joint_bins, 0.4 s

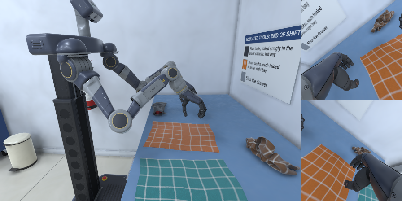R joints 19 48 -44 88 19 -88 31, 594 -113 973, 0 6 -100, 100 0 0, 50, tips 15 14 124, 21 79 125, 4 80 125, -13 80 122, -28 82 110. L joints 20 48 -44 88 20 -88 31, 593 116 973, 0 -5 -100, -100 -1 0, 50, tips 15 -15 124, 21 -79 125, 4 -79 125, -13 -80 122, -27 -82 109. Torso joints 602. Base. Camera 479 -868 1282, -12 95 -30, 99 11 -4

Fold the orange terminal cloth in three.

127 128 128 128 128 128 128 133 128 128 128 128 128 128 128 128 128 128 128 128 128 128 128 129 128 128 128 128 128 127 132 128 128 128 128 128 128 128 128 128 128 128 128 128 128 128 128 135 101 128
